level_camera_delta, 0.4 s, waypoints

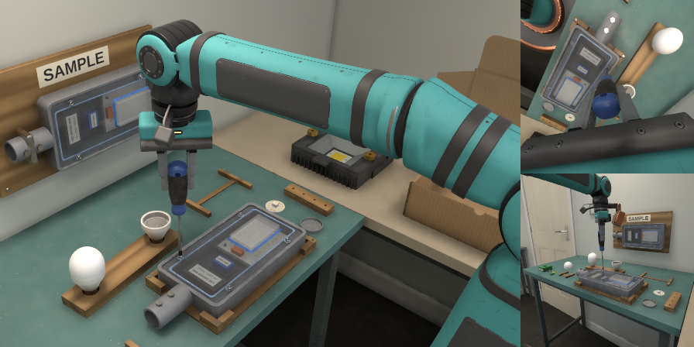R -111 538 780, 0 100 0, -99 0 -17, 31. Camera 751, 3 55 83, 100 -5 0

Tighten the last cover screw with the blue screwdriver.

R500501500500621500491
